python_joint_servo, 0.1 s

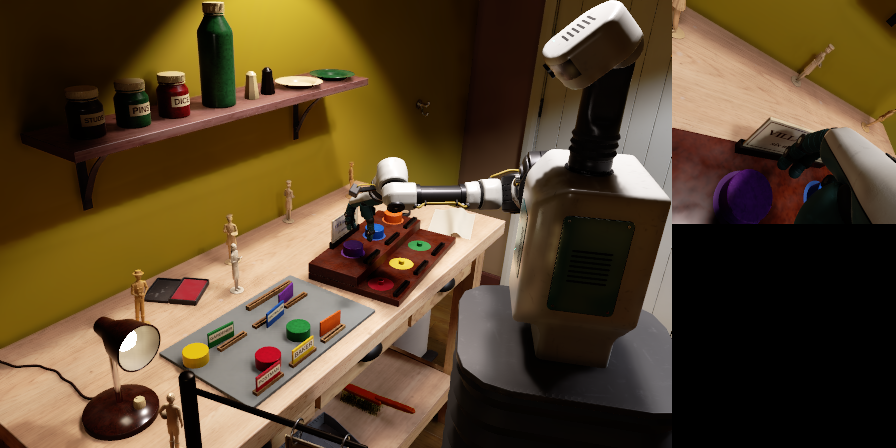R joints -8 65 107 29 -72 65, 417 -545 1003, -1 -3 -100, 72 -69 1, 67, tips 15 5 124, 23 88 125, 7 88 125, -10 40 66, -22 39 60. Torso joints 433. Base. Camera 190 878 1684, 18 -89 -42, -98 -21 2
arm.servo_j([-0.142, 1.126, 1.873, 0.502, -1.264, 1.131])
arm.gripper.move(0.067)
arm.move_thumb(0.015, 0.005, 0.124)
arm.move_index(0.023, 0.088, 0.125)
arm.move_middle(0.007, 0.088, 0.125)
arm.move_ring(-0.010, 0.040, 0.066)
arm.move_little(-0.022, 0.039, 0.060)
torso.move(0.433)
base.move(0.000, 0.000, 0.000)

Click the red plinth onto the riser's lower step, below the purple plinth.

arm.servo_j([-0.006, 0.901, 1.954, 0.410, -1.403, 0.901])
arm.move_middle(0.007, 0.087, 0.125)
arm.move_little(-0.021, 0.039, 0.060)
